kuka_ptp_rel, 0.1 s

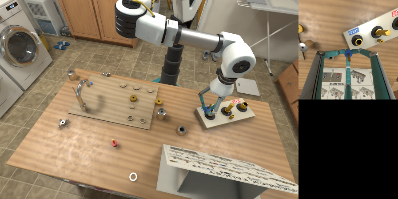R joints 87 59 -95 109 85 -81 32, 562 -301 122, 3 3 -100, 95 32 4, 14, tips 0 -15 199, 12 8 199, -10 6 199. Torso joints 427. Base. Camera 699 -757 698, -47 36 -81, 55 83 5

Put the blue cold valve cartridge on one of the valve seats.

PTP_REL {A1 -0.58, A2 -0.93, A3 -0.01, A4 -0.08, A5 -0.54, A6 0.30, A7 0.91}
GRIP(0.0)
